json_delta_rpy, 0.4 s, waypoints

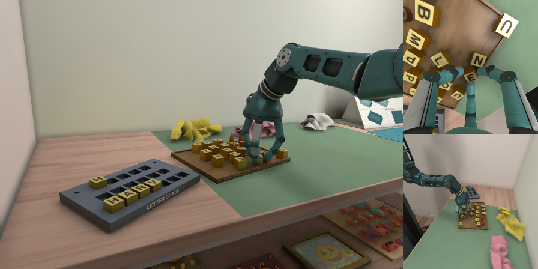R 411 -140 36, 0 0 -100, -98 21 0, 32, tips 0 -25 152, 21 12 152, -21 12 152. Camera 109 419 248, 64 -72 -26, -73 -68 6

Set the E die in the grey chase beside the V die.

{"arm": {"position": {"x": 0.0, "y": 0.1, "z": 0.3}, "grip": 0.15, "thumb": {"thumb_x": 0.0, "thumb_y": 2.9, "thumb_z": -0.8}, "index": {"index_x": -6.2, "index_y": -4.3, "index_z": 0.1}, "middle": {"middle_x": 4.0, "middle_y": -2.0, "middle_z": 0.0}}}
